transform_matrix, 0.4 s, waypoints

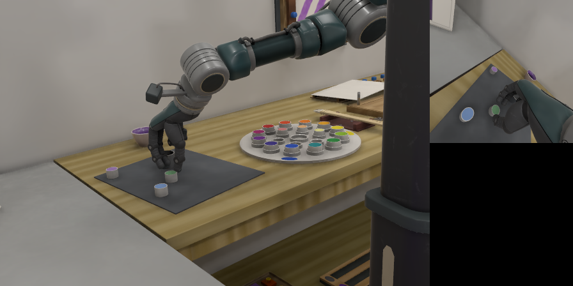R 398 169 42, 0 1 -100, 94 34 1, 26, tips 15 26 124, 24 67 125, 6 68 125, -10 40 66, -22 39 60. Base. Camera -471 439 372, 87 -37 -31, -41 -91 -7
matrix: -0.343 0.939 0.004 0.398 0.939 0.343 0.010 0.169 0.008 0.007 -1.000 0.042; gripper: 0.026; thumb: 0.015 0.026 0.124; index: 0.024 0.067 0.125; middle: 0.006 0.068 0.125; ring: -0.010 0.040 0.066; little: -0.022 0.039 0.060
base: 0.000 0.000 0.000

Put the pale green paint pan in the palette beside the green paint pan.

matrix: -0.343 0.939 0.005 0.396 0.939 0.343 0.010 0.169 0.008 0.008 -1.000 0.027; gripper: 0.024; thumb: 0.015 0.028 0.124; index: 0.024 0.065 0.125; middle: 0.006 0.066 0.125
